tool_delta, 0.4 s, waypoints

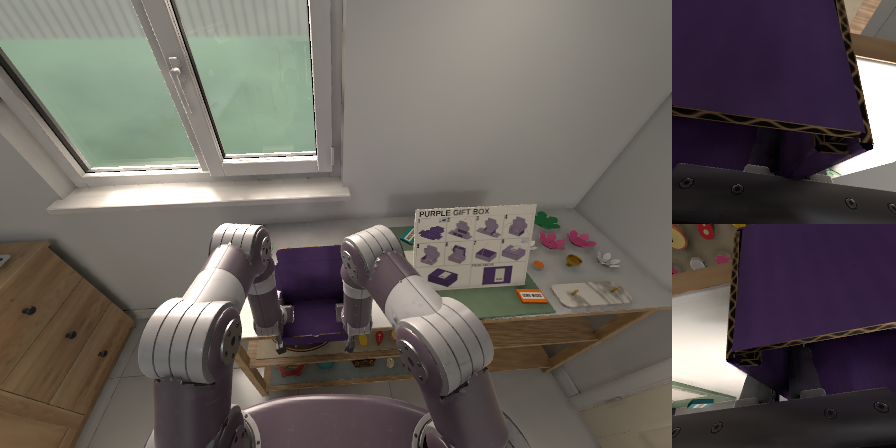R 44 794 425, -4 81 59, -100 0 -6, 15. L -182 805 419, -6 83 56, -100 -2 -7, 13. Base. Camera 828, 0 69 72, 100 0 0

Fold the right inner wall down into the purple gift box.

R509499514502500501497 L503501502500496503490 B500500500
